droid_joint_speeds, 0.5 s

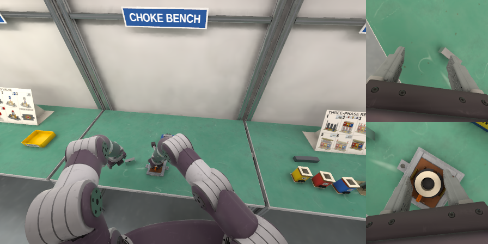R joints -35 80 -10 81 150 -4 34, 535 133 53, 36 21 -91, 50 -87 0, 57. L joints 14 24 66 58 126 -15 81, 516 351 125, 31 30 -90, 70 -71 1, 77. Torso joints 768. Base. Camera 26 -4 889, 72 -5 -69, -7 -100 0

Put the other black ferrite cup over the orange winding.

[0.07, -0.36, 0.27, 0.16, -0.36, 0.07, 0.31, 0.36, 0.00, 0.00, 0.00, 0.00, 0.00, 0.00, 0.00, 0.18, 0.000, 0.000, 0.000, 0.000]
